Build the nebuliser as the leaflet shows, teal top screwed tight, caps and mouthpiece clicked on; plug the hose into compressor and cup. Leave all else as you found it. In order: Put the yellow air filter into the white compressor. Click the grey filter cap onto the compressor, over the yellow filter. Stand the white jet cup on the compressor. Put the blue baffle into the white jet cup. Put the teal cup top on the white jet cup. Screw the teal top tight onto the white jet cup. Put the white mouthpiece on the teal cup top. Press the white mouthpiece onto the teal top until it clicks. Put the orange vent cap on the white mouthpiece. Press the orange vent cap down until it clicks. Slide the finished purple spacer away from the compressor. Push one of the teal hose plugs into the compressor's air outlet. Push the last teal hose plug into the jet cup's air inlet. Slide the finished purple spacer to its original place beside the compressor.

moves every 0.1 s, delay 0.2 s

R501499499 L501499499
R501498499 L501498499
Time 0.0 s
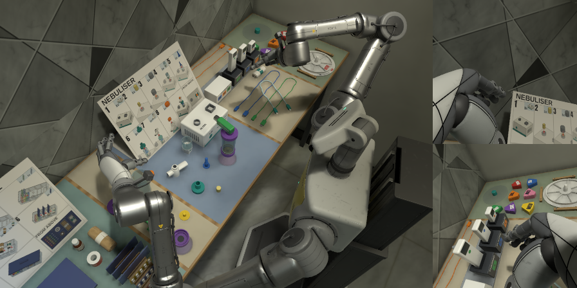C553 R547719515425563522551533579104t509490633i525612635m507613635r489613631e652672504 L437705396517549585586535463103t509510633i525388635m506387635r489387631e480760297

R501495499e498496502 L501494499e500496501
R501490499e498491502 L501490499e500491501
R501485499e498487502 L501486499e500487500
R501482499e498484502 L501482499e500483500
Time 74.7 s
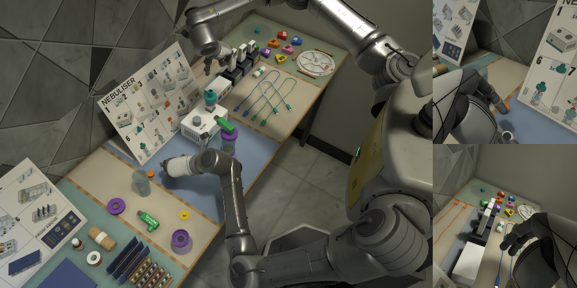C553 R504703499478596518567501575065t512510634i526591636m507591635r489543571e571626495 L467753416480579558594500533026t514479634i516419635m507453580r489457571e530732313

R515496546510491511500
R515500547509491511500
R515500547508491511500
R513500540506493510500 L500499498
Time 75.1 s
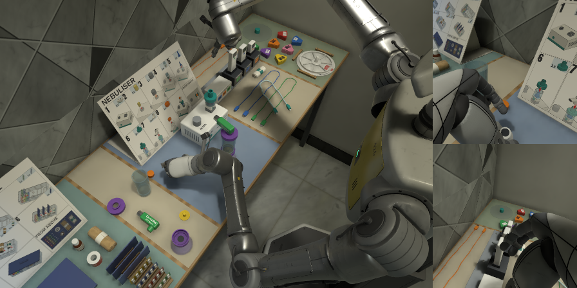C553 R508701517462589525556501583065t512510634i526591636m507591635r489543571e589623504 L468753416480579557594500534026t514479634i516419635m507453580r489457571e531733314

R509499527505495507500
R505499514503497504500
R502499504
hold
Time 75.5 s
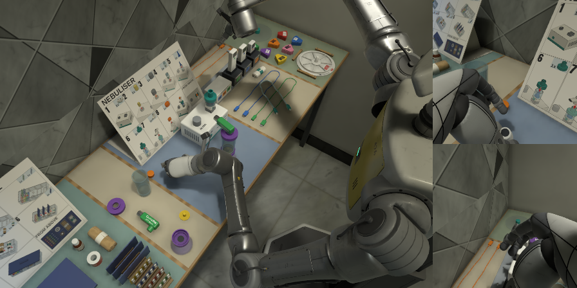C553 R512701531450582527549501587065t512510634i526591636m507591635r489543571e601624508 L467753416480579557594500534026t514479634i516419635m507453580r489457571e531732314

hold
hold
R501499499
hold
L500499497
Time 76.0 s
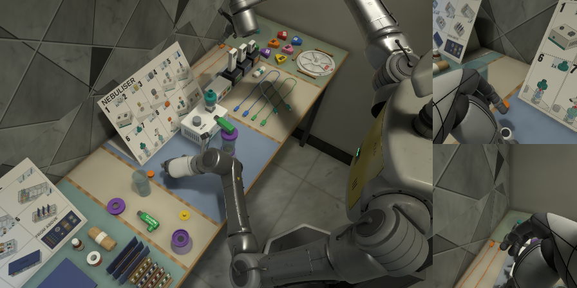C553 R512701531450582527549500587065t512510634i526591636m507591635r489543571e601624508 L467753416480579557594500534026t514479634i516419635m507453580r489457571e531733314

hold
hold
hold
L500506499t500498500i500501500
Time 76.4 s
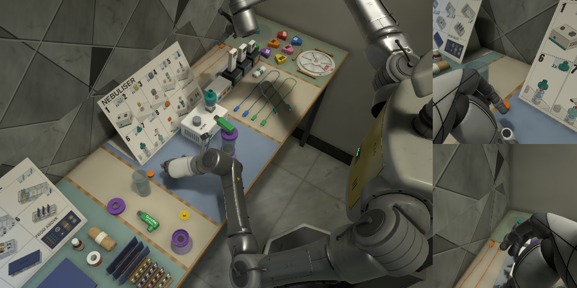C553 R512701531451582527549500587065t512510634i526591636m507591635r489543571e601624508 L467753416480579557594500534026t514479634i516419635m507453580r489457571e531733313

L500513498500501501500t501495500i500505500
L500513498
L500510498t501496500i500505500
L501506499t501497500i500505500
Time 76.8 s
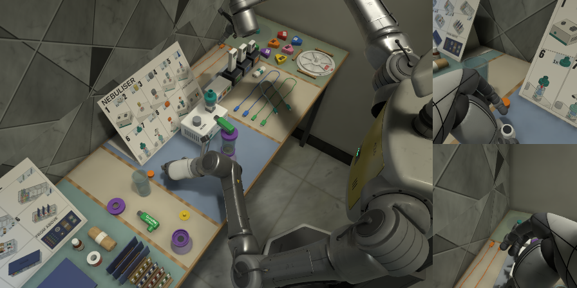C553 R512701531451582527549500587065t512510634i526591636m507591635r489543571e601624508 L467758415480579557595501533020t515474634i517424635m507453580r489457571e532734313

L501503499i500505500
Lt501497500i500505500
Li500505500
Lt501497501i500505500
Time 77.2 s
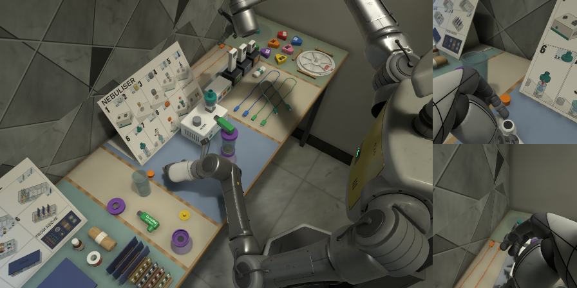C553 R512701531450582527549501587065t512510634i526591636m507591635r489543571e601624508 L467760415480579557595501533014t515472634i517429636m507453580r489457571e533734313

Lt500497501i500505500
Lt500496500i500505500
Lt501494500i500506500
L501498499t501495499i501505499
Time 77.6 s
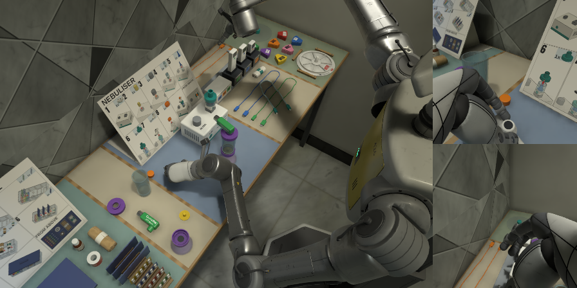C553 R512701531450582527549500587065t512510634i526591636m507591635r489543571e601624508 L467760415480579557594501533009t515469635i517434636m507453580r489457571e533734313

L501491499t501489497i502510496m500500497r500499498e494496501
L501482500t501487496i502512495r500500497
L502473503500505500500t501488496m500500496r500500497
L504466508500510500500t501487496i502512496m500500497r500500497
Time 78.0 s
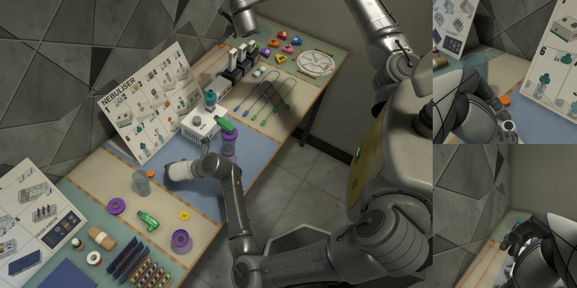C553 R512701531451582527549500587065t512510634i526591636m507591635r489543571e601624508 L467756415480579557594501533006t516467634i517436635m507453578r489456569e531733313

L506460512500514500500t501487497m500500497r500500497e478482499
L507456515500517500500t501487497m500500497r500500497e473477499
L507454516500519500500t501486496i502513496m500500497r500499497e472475501
L507453516500519500500t501486496m500500497r500499497e472473502
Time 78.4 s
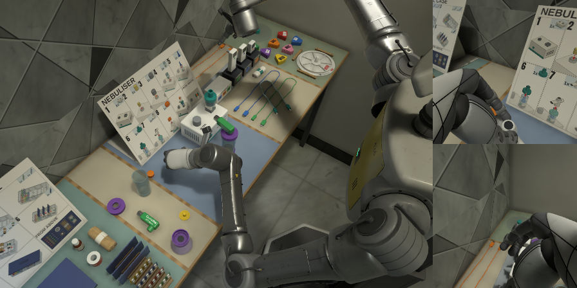C553 R512701531450582527549500587065t512510634i526591636m507591635r489543571e601624509 L470737422493579560599501510006t516467634i517436635m507453573r489456565e523726312

L508453517500519500500t501483495i502516495m500500497r500499497e473470504
L508454517500519500500t502481494i503519493m500500497e474468506
L508458518501519499500t502478493i503521492m500499497r500499498e476469507
L508465519501518499500t503476491i504523490e479471509
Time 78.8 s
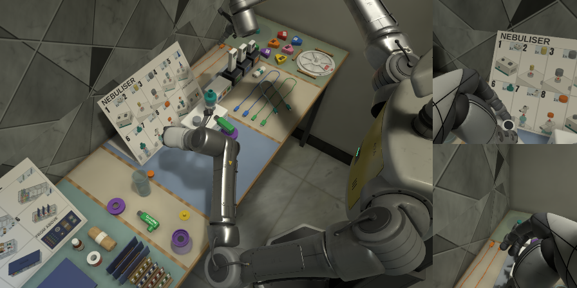C553 R512701531450582527549500587065t512510634i526591636m507591635r489543571e601624509 L474718430510580559598501481006t516466634i518436636m507453570r489455561e511714313

L510472525500518500500t503473490i504525489r500498499
L514477531500518500500t503474490
L517485538501518500500t503475491i498526488
L519492543501519500500t503474491i503525489
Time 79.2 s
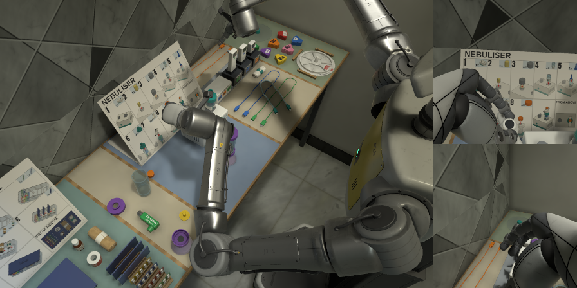C553 R512701531451582527549500587065t512510634i526591636m507591635r489543571e601624509 L479708440525580555591500459005t516466634i518436636m507452568r489453560e504702320

L520497543500518500500t503474490i504525489
L520498542500518500500t504474491
L520499543501518500500t504475491i499526488
L520500544501518500500
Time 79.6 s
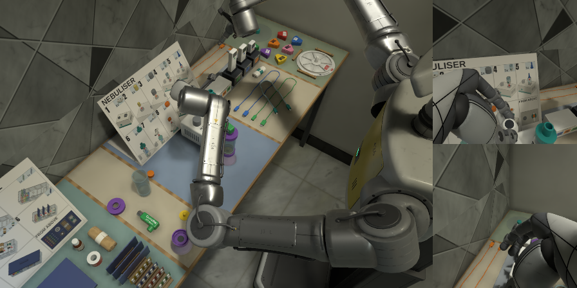C553 R512701531451582527549500587065t512510634i526591636m507591635r489543571e601624508 L488706459540580546576500434005t516465634i520436636m507452568r489453560e502694335

L519501542501517500500i503525489
L517502536501515500500
L511508522500509500500
L505513509e507497513
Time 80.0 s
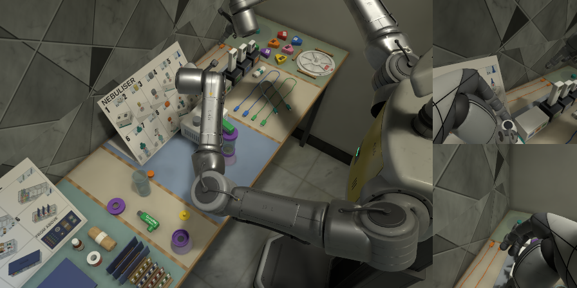C553 R512701531450582527549501587065t512510634i526591636m507591635r489543571e601624508 L497707479551579533554500416005t516466634i517436635m507452568r489453560e506684353

L502510501t504477492i504522491
Lt503485495i502514495m500499499
Lt503488496i502512496
Lt503488497
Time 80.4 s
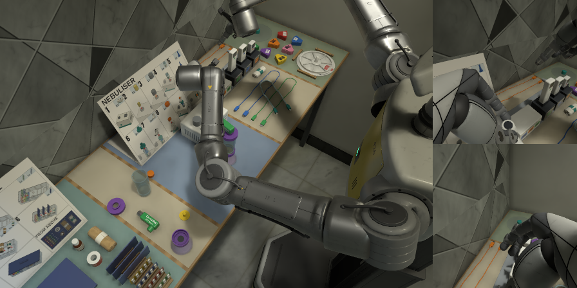C553 R512701531450582527549500587065t512510634i526591636m507591635r489543571e601624508 L498710480551579533554500416006t516466634i517436636m507451568r489453560e507684356

L501500499
L501501498501500501500t503487497
L502502497501499501500
L502503497
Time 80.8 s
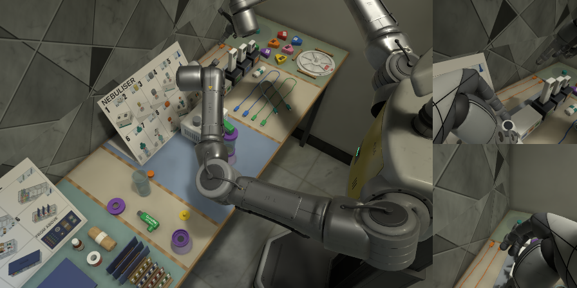C553 R512701531450582527549501587065t512510634i526591636m507591635r489543571e601624508 L498711480551579534554501416007t516467634i517436636m507451567r489453560e507685355

L501504497
L501505498
L501506499
L501506499
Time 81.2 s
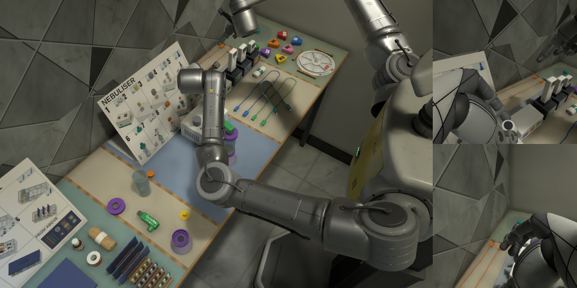C553 R512701531450582527549500587065t512510634i526591636m507591635r489543571e601624508 L498713480550579534555501416007t516467634i517436636m507451567r489453560e508686355

L501507498t503484495i502514495
Lt503482494i503517494
Lt503479493i503519492
Lt504477492i504522491
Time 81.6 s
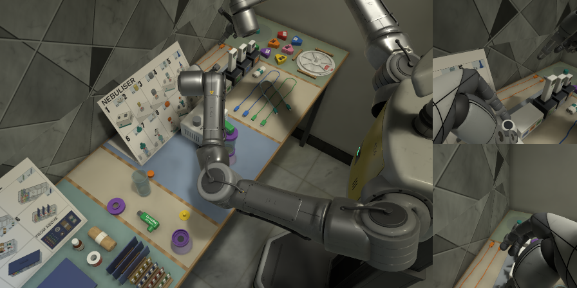C553 R512701531450582527549500587065t512510634i526591636m507591635r489543571e601624508 L498714480550579534554502416006t516466634i517436636m507451567r489453560e508687355

Lt504475491i505524490
Lt504474490i505525489
Lt504474491
Lt503480494i504519493
Lt501493498i501507498
L501502499t500501500i500499500
hold
Lt500501500i499499500
Lt500501500
L501501498t499503500i499497500
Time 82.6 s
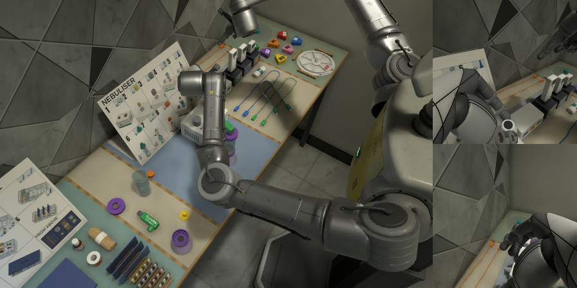C553 R512701531450582527549500587065t512510634i526591636m507591635r489543571e601624508 L498714480550579534555501416009t515468634i517434635m507451567r489453560e508687355

Lt499507500i499491500m500502503r500502503
L501499499501500500500t498510500i499487500m500500505r500503507
L501492499t499510500m500501505r500503507
L502485497t499503500i500497500m500503505r500501506
L505485491t500498500m499501508r500500504
L507489486i501502500r500500503
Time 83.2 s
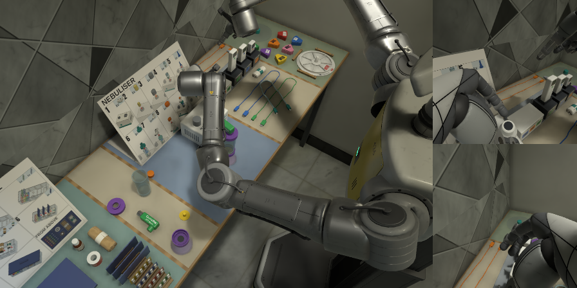C553 R512701531451582527549501587065t512510634i526591636m507591635r489543571e601624508 L498713480550579535555502416025t514478634i516422635m507452572r489456567e508686354

L508496485
L507503487t500499500i500501500
L505506492m500500501r500500501
L502506497
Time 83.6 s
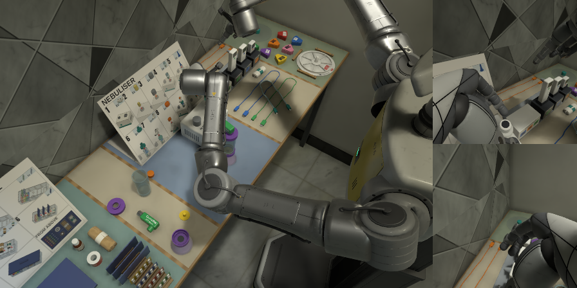C553 R512701531450582527549500587065t512510634i526591636m507591635r489543571e601624508 L501710475550579535555502416021t514475634i517423636m506453579r489456571e506689349

L501505499
L501507498
L501510498i499500500
L501511498
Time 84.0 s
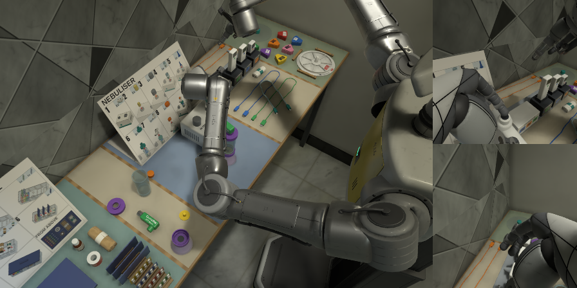C553 R512701531450582527549501587065t512510634i526591636m507591635r489543571e601624509 L501711474550579535555503416020t514475634i517424635m506453580r489456571e506690348

L500513499498500500500i498499500
L500513499i497498501
L501514498
L501516498i496497501
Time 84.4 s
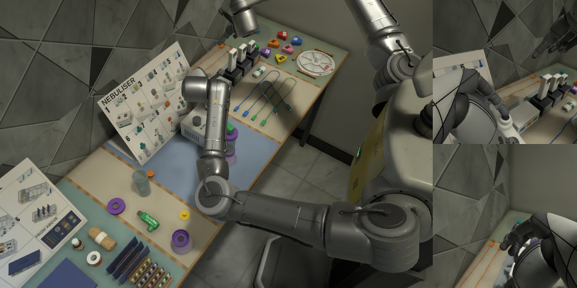C553 R512701531450582527549500587065t512510634i526591636m507591635r489543571e601624508 L501713474550579536554504416019t514475634i518426635m506453580r489456571e506691348

hold
L501514499
L501507499i495499501
L502500499
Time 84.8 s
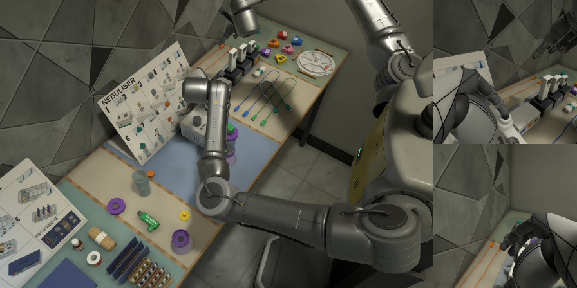C553 R512701531450582528549500587065t512510634i526591636m507591635r489543571e601624508 L501713474549579537554506416020t514475634i518424635m506453580r489456571e507692348

L502500499
hold
hold
Li498499499
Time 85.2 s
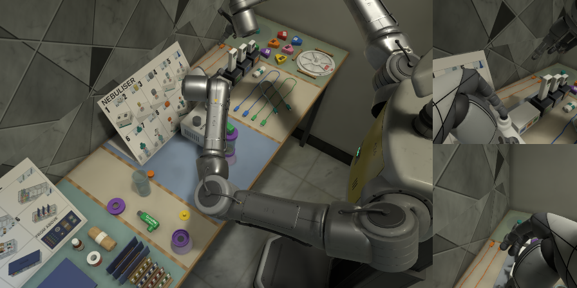C553 R512701531451582527549501587065t512510634i526591636m507591635r489543571e601624508 L501712474550579535554503416020t514475634i515424636m507453580r489456571e506691348

L501502498
Li498500499
Rt500498500i499503500m499495499
Rt499492501i496510501m498477489 Li499500500
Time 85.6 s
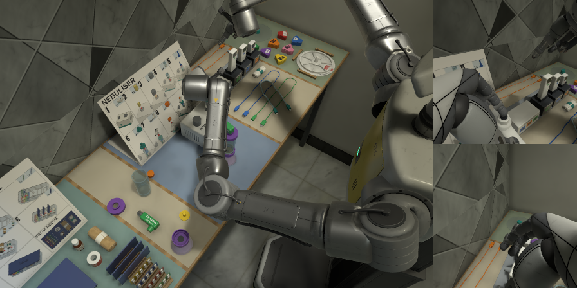C553 R512701531450582527549500587065t512510634i526591636m507591635r489543571e601624508 L501712474550579535554503416021t514475634i515423635m507453580r489456571e506691348

Rt497485500i493517500m498463469
Rt497483499i493516498m500465454 Li499500500
Ri497510498m499483464
Ri498504499m501493478 Li499501500
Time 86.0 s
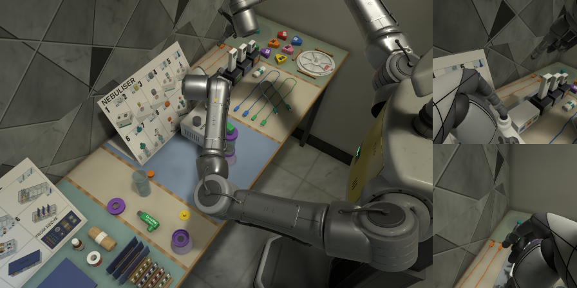C553 R512701531450582527549500587068t510498635i521606637m506559613r489543571e601624508 L501712474550579535554503416021t514475634i515423635m507453580r489456571e506691348

Ri498503499
Rm501499495
R500499497t500503500i498498500
R496499491501499500500t501507501i499494501 L501501499500500500500i500501500
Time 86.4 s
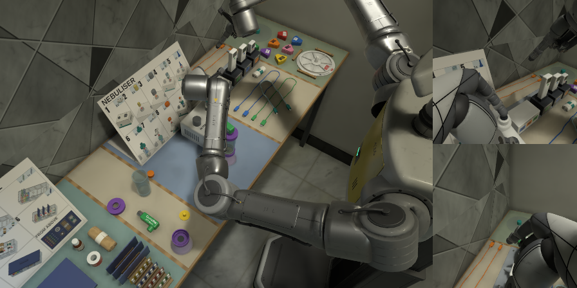C553 R512701531450582527549500587073t509490633i517612635m506547581r489543571e601624508 L501712474550579535554503416020t514475634i515424635m507453580r489456571e506691348

R491499483501497500500t501509501i499491501
R484499471500495500500t502510500i500491500 L500500499
R478499459500493500500t502510500i500490500 L500498499501500501500
R474499453500493500500t501509500i500490500 L501490499i500499500
